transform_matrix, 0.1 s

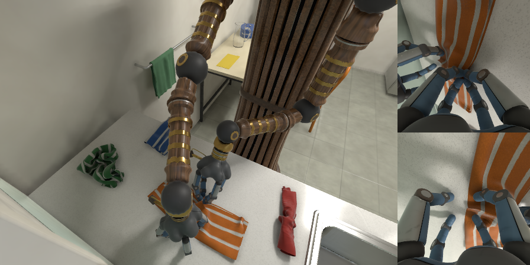R 797 76 929, 0 0 -100, -80 60 1, 69, tips 0 -44 179, 44 0 179, 0 44 178, -45 0 179. L 659 64 943, 58 8 -81, -47 -78 -42, 3, tips 0 9 179, 12 1 178, -2 -14 177, -10 -3 179. Camera 936 250 1701, -53 -40 -75, -61 79 0
right matrix: -0.602 -0.798 -0.004 0.797 -0.799 0.602 0.003 0.076 0.000 0.005 -1.000 0.929; gripper: 0.069; thumb: 0.000 -0.044 0.179; index: 0.044 0.000 0.179; middle: 0.000 0.044 0.178; ring: -0.045 0.000 0.179
left matrix: 0.661 -0.474 0.582 0.659 -0.625 -0.777 0.078 0.064 0.414 -0.415 -0.810 0.943; gripper: 0.003; thumb: 0.000 0.009 0.179; index: 0.012 0.001 0.178; middle: -0.002 -0.014 0.177; ring: -0.010 -0.003 0.179

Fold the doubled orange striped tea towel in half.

right matrix: -0.603 -0.798 -0.002 0.797 -0.798 0.603 0.004 0.076 -0.002 0.003 -1.000 0.927; gripper: 0.065; thumb: 0.000 -0.039 0.179; index: 0.039 0.000 0.179; middle: -0.001 0.040 0.179; ring: -0.039 0.000 0.179
left matrix: 0.661 -0.474 0.582 0.660 -0.625 -0.777 0.078 0.064 0.415 -0.415 -0.810 0.943; gripper: 0.000; thumb: 0.000 -0.007 0.169; index: -0.008 0.000 0.165; middle: 0.001 0.006 0.165; ring: 0.012 0.000 0.164
